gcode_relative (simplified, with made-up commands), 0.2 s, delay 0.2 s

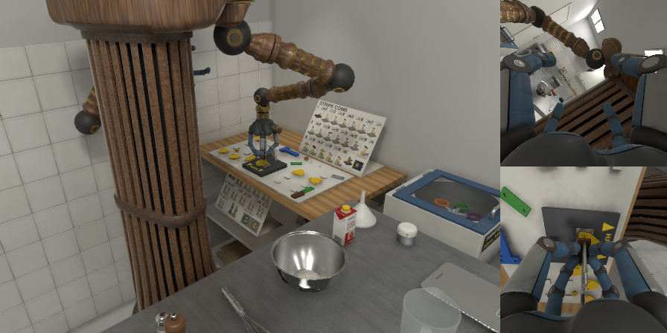R 456 -144 954, -1 0 -100, -48 87 0, 24, tips 0 -22 176, 22 6 176, 5 21 176, -22 -5 176. L 258 93 1388, -25 -92 30, 38 19 90, 138, tips 0 79 179, 78 0 179, 0 -79 179, -78 0 179. Base. Camera -1034 -995 1714, 76 48 -44, 52 -85 -2

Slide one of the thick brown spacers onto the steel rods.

T1 G91 G1 X-0.2 Y-0.3 Z-4.8 A0.0 B0.0 C0.0 S21.8
T1 M100 (thumb) 0.0 -10.4 4.1
T1 M100 (index) 13.1 0.9 5.0
T1 M100 (middle) 0.3 13.1 5.7
T1 M100 (ring) -12.7 -1.9 5.0
T2 G91 G1 X0.0 Y0.0 Z0.0 A0.0 B0.0 C0.0 S138.2
